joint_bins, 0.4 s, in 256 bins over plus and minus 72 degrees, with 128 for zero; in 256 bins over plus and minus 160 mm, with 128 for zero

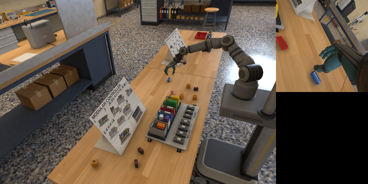R joints 55 63 54 75 -23 37 -46, 601 -133 119, 0 0 -100, 87 50 0, 33, tips 13 16 105, 18 62 105, 3 63 105. Torso joints 583. Base. Camera 234 1105 889, 39 -70 -60, -89 -44 -7

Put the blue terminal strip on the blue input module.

118 138 113 112 128 118 144 106 128 128 128 128 128 128 128 128 128 128 128 128 128
